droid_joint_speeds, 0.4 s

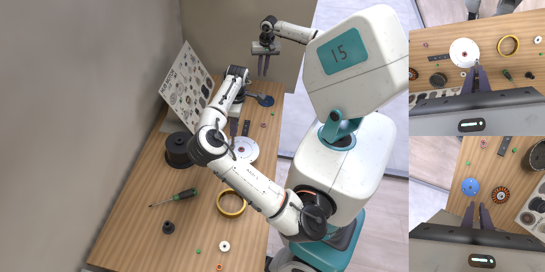R joints 109 58 -109 63 -80 92 -120, 523 -498 162, 0 0 -100, 84 55 0, 16. L joints 119 8 -99 88 119 -88 97, 406 -22 238, 0 1 -100, -35 94 1, 11. Torso joints 377. Base. Camera 54 625 1052, 40 -52 -75, -82 -57 -4

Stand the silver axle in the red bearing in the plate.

[0.00, 0.00, 0.00, 0.00, 0.00, 0.00, 0.00, 0.88, -0.05, -0.43, 0.02, -0.34, 0.01, 0.03, 0.08, 1.00, 0.000, 0.000, 0.000, 0.000]
